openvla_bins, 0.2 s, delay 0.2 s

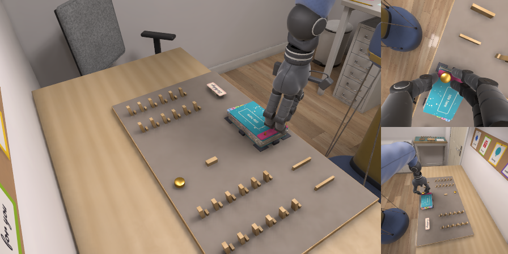R 245 -20 755, 3 75 66, -66 51 -55, 28, tips 0 -25 177, 15 25 178, -15 24 178. Base. Camera 571, -3 -74 -67

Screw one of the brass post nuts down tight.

128 127 126 126 73 78 46 128 128 128 128 128 128 128 128 128 128 128 128
